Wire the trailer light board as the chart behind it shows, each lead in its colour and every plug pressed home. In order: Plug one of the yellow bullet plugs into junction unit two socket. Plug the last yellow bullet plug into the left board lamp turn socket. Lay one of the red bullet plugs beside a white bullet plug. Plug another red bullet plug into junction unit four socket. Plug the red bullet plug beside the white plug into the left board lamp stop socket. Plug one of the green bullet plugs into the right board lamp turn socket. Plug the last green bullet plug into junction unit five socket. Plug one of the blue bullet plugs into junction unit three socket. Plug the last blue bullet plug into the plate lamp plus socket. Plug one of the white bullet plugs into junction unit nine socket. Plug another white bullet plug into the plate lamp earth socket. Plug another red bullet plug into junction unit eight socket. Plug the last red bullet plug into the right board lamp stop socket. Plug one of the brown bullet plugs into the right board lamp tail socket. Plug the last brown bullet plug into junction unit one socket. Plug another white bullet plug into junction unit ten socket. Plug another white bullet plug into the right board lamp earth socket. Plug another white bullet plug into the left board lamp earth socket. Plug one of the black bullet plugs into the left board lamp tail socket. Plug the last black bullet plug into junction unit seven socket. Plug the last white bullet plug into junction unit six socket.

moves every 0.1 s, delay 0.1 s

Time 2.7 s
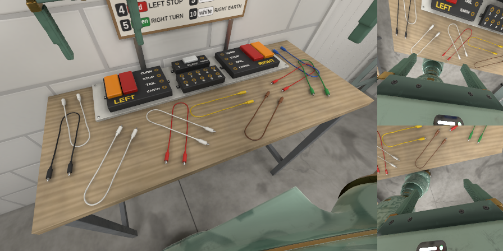C554 R586540333499600500592501540110e616489267 L463543324500600500592500540110e416498269 E477554

hold
R500498499e510513505 L500497499
R500492499e514513507 L500491499e503489496
R501485499e506492502 L501484499e505481494
R501478498e497471496 L501478498e506476494
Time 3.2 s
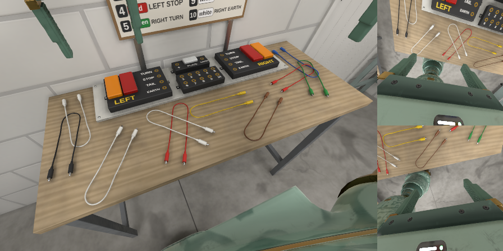C554 R586540334499600500592501539110e619493269 L463542325500600500592500540110e417497269 E477554

R500474497501500500500e492463493 L500474497501500500500e506475494
R499472499e492465494 L500472499e507475494
R500476500e495471498 L500477500e506479496
R501480501e498475499 L500480500e505481497
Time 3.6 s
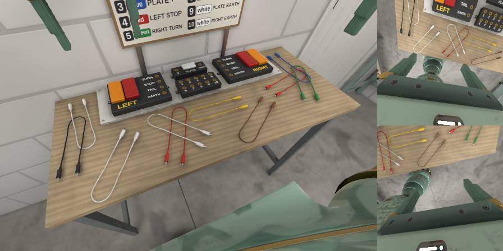C554 R585538337499600501592501539110e614488271 L461541328500600501592500540110e418496270 E477554

R500480500e499477499 L500481500e504481497
R500479499500500500500e498477500 L499479500e505481497
R500480499e498478500 L499480499e505482498
R500482500e499479500 L500482500e504483498
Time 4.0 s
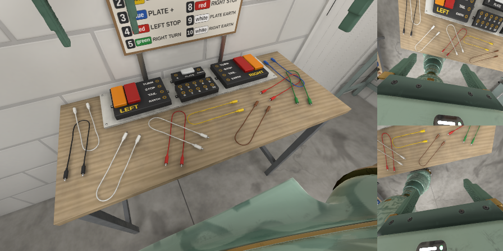C554 R584538340499600501592501539110e613488273 L460541331500600501592500540110e419497271 E477554

R500482500e500480501 L500483500e504483499
R500481500e500479501 L500482500e504483499
R499483500e500480502 L500483500499500500500e503484500
R499488500500500500500e502483502 L500488500e502487500
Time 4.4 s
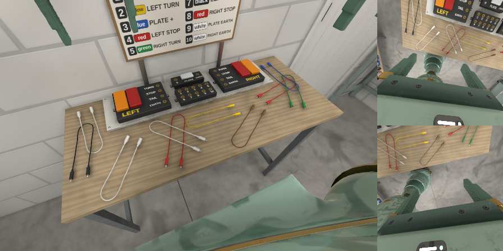C554 R583539342499600500592501540110e611487275 L459542333500600500592500540110e419498273 E477554

R500495501
hold
hold
L499498500
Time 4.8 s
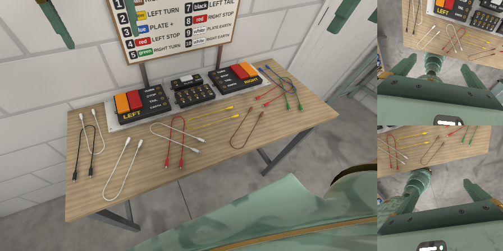C554 R582541343499600500592501540110e612487276 L459544334500600499592501540110e420499274 E477554

hold
R499500499500500500460 L499499498501500500460
R496508501501499501460 L492504494501501500460
R491519503503497502460 L483511488502501500460
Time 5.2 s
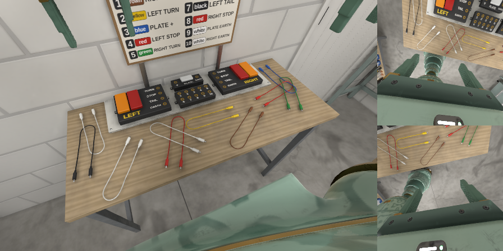C554 R582541344499600500592501540080e611487277 L458544334499600500592500539083e419499273 E477554

R486530504506495504460 L473517482504502501460
R482538506509494506471 L467521477505504501460
R480541507511492507500 L465523475506504501486
R481539507512491508500 L464523476507504501500
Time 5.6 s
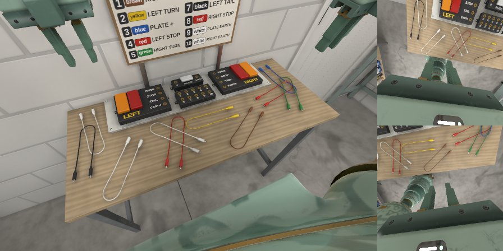C554 R576556346491599510588503547026e618497279 L446552325499600507594499535026e403501266 E477554

R481536506512491508500 L464523476508505502500
R481535506512491508500 L464524475508506502500
R482534506512491508500 L465523476508506502500
R482535506512491508500 L465523476509506502500
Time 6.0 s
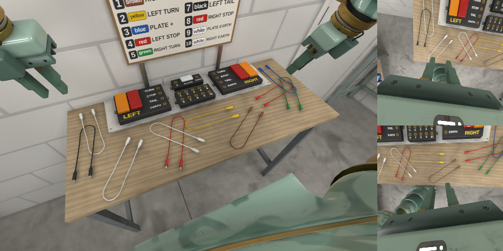C554 R566574349475593527579504561026e627515279 L428564314498598522597497526026e380512248 E477554

R482536506511491508500 L465523476509506502500
R482538505511491508500 L464523476509506502500
R483538505511492507500 L464523477509506502500
R484536505509494505500 L465522476509506502500
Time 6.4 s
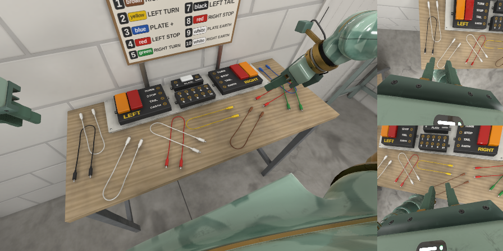C554 R558591352459583538570502571026e628522282 L412575303498593536599496516026e368526226 E477554

R487528503506496504500 L465522476509505502500
R492519502503498502500 L465523476509505502500
R498510501 L465523476508506502500
R500503500501500500500 L464522475508506502500
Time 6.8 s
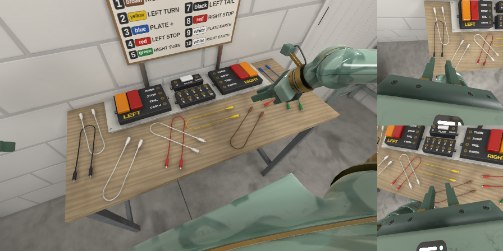C554 R553600353454579541567500574026e627528286 L397585293500587549600497506026e366536200 E477554

L465522475508505502500
L465523475507504502500
L466522476506504501500
R501500500 L469520478505504501500
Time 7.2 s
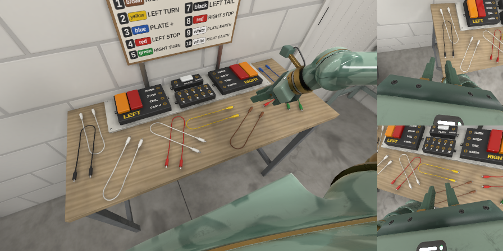C554 R553600353454579541567500574026e627528286 L381595282502581558600499499026e372538179 E477554

L475516483504502501500
L483511488503501501500
L491505493
L497501498
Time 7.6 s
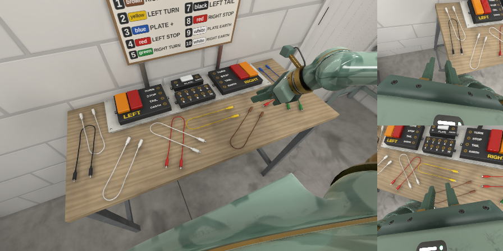C554 R554600353454579541567500574026e627527285 L373600276502578562600500497026e375538172 E477554

hold
hold
hold
B502495500
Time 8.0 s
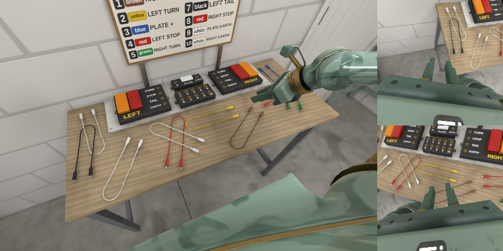C554 R554600353454579541567500574026e627527285 L373600276502578562600500497026e375538172 E477554

B506487499
B511477499
B515467499
B519458498
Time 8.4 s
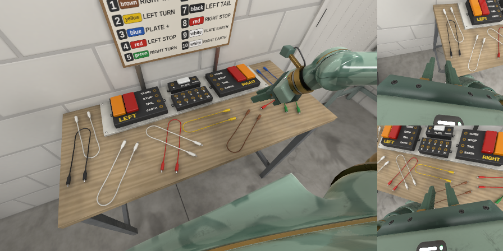C554 R554600353455579542567499574026e628527286 L373600277502578562600500497026e376538172 E477554

B523451498
B525447498
B526442498
B527441497
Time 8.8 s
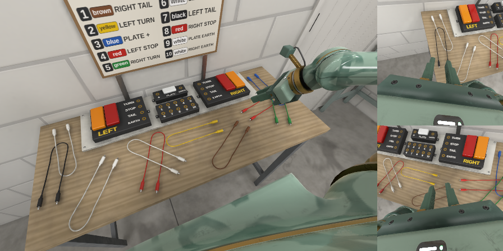C554 R554600353454579541567500574026e627527285 L373600276502578562600500497026e375538172 E477554

B527440497
B526444498
B524448498
B521453498
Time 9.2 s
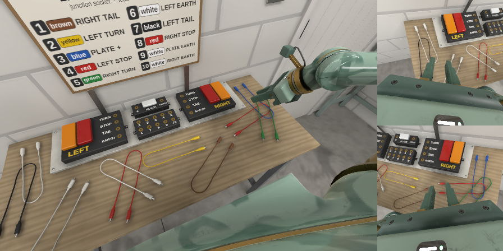C554 R553600353454579541567500574026e624527283 L373600276502579562600500497026e372538169 E477554

L499500498 B518460499
B515468499
B511477499
B506487499
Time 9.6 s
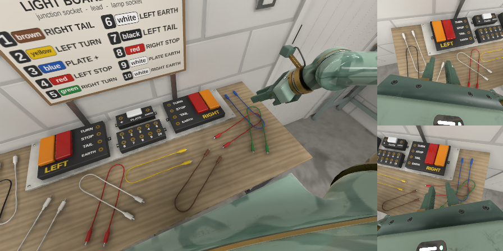C554 R553600353454579541567500574026e627527285 L373600276502579562600500497026e374538171 E477554

hold
hold
hold
hold
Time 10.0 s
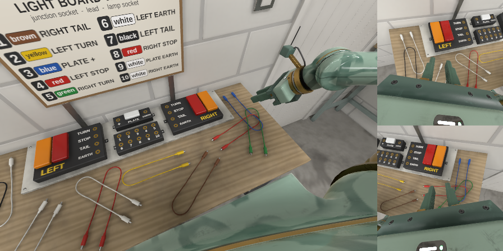C554 R554600353454579541567500574026e628527286 L373600277502578562600500497026e375538172 E477554

hold
E507501
E529504
E557508
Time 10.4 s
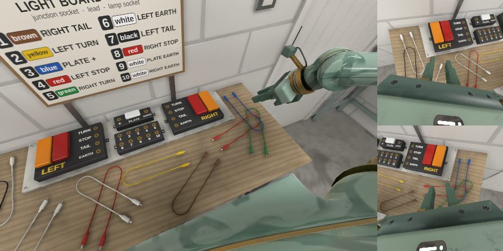C554 R556600352455579542568500573026e628527283 L374600279503578562600500495026e374538174 E478554

E578512
E579512
E559509
hold
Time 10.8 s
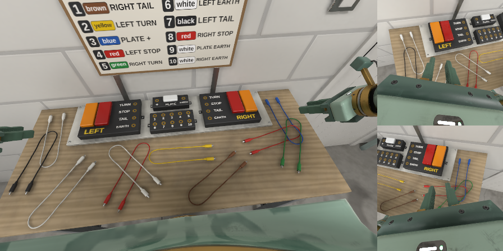C557 R592599328472579555589500546026e637527239 L396599318523578557593500462026e362537220 E497557

hold
hold
hold
hold
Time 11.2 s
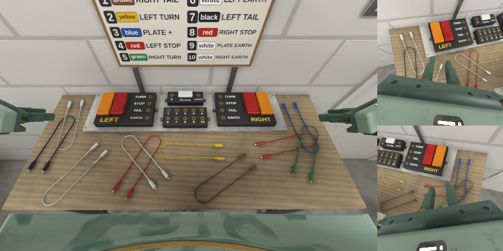C557 R596599323474579556591500542026e638526232 L400599323526578556591500458026e361537226 E500557

hold
R488504500498498497500
R476508500495496493500
R470510501493494490500
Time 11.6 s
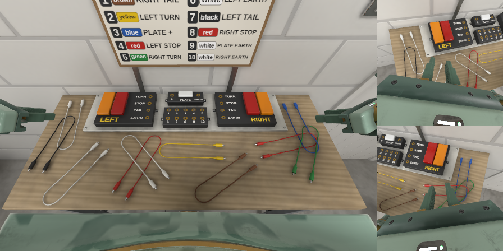C557 R593601323476581553590498544026e638528234 L400599323526578556591500458026e361537227 E500557

R468511501492492487500
R470511500492492486500
R472510499491492486500
R475509499491492486500
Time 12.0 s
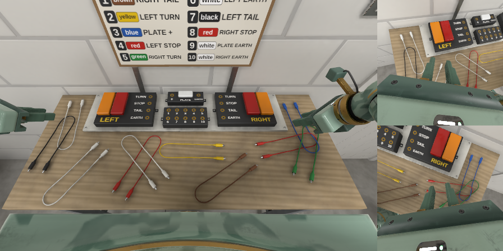C557 R578606323488591539581486557026e636549251 L400599323526579556591500458026e361537226 E500557

R476509499491492486500
R478508500491492486500
R479507499491492486500
R479507499491492486500
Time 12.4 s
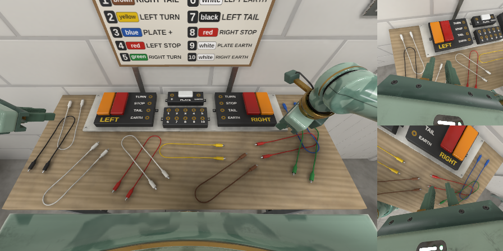C557 R569609323501596527571480567026e629559264 L400599323526579556591500458026e361537226 E500557

R480507499491492486500
R481506500492492486500
R481505500492491486500
R480505499491491486500
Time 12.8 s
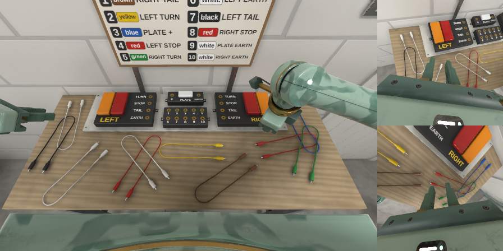C557 R559613322521597515555476580026e613564285 L400599323526579556591500458026e361537226 E500557

R480506499491492486500
R481506500492492486500
R481505500492492487500e463485530
R480505500491492487500e460481529
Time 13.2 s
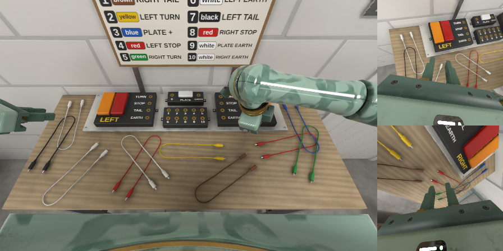C557 R550616322541591506539477589026e597560299 L400599323526579556591500458026e361537226 E500557

R480505501491492487500e457482526
R479506501491492487500e454484522
R479507500492492487500e451487518
R479509500492492487500e448490514
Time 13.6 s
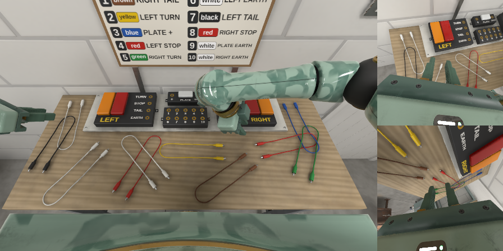C557 R542618322556583501525482595026e582554308 L400599323526579556591500458026e361537226 E500557

R478511501491492487500e446494509
R478514502492492487500
R479519501492492487500e448512496
R482525501492492487500e449520490
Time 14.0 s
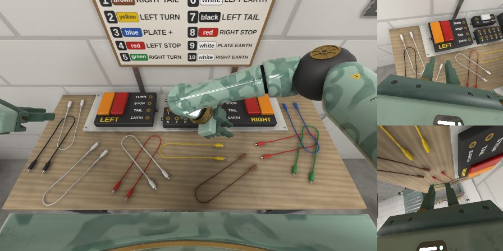C557 R531626323574567499508493599026e553554311 L400599323526579556591500458026e361537226 E500557

R486528501493493489500
R491525500495495493500
R495519499498497497500
R498512499
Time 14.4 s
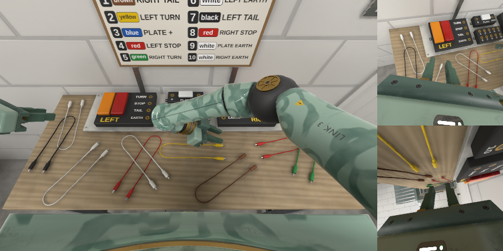C557 R527637323582557499501500600026e539565305 L400599323526579556591500458026e361537226 E500557

R500506500
hold
R500500500
R500499500500500500500
hold
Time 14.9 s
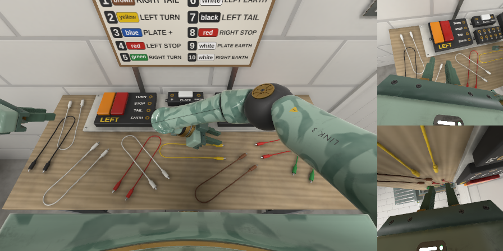C557 R527638323582557500500500600026e539566304 L400599323526578556591500458026e361537226 E500557

R501502499
R503511498500503502500
R505520498500505505500
R505523499500504504500
R503522499500502502500
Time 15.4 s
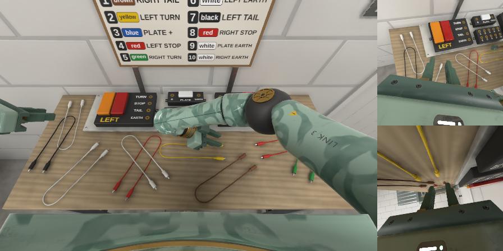C557 R528644323579561496505500600026e540572302 L400599323526578556591500458026e361537226 E500557

R501517499
R500510499500500501500
R500505500
hold
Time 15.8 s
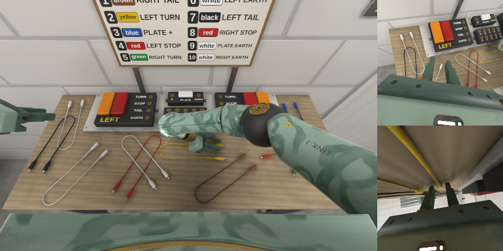C557 R528651323579562494507501600026e539576299 L400599323526578556591500458026e361537226 E500557

hold
hold
R500502500
R500503500
R500504500
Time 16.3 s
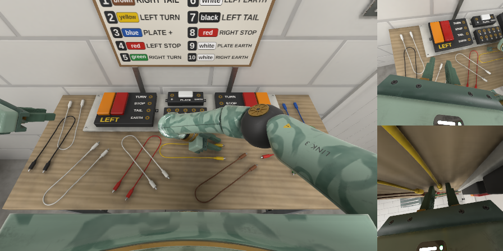C557 R528651323579561495506501600027e538576299 L400599323526578556591500458026e361537227 E500557

R500504500501500501500
hold
hold
R500503500501500501473
R500502500
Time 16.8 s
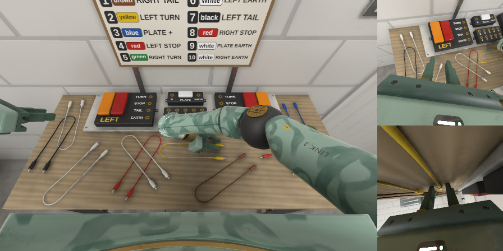C557 R528651323579561495506501600027e538576299 L400599323526578556591500458026e361537227 E500557

R500501500
hold
hold
hold
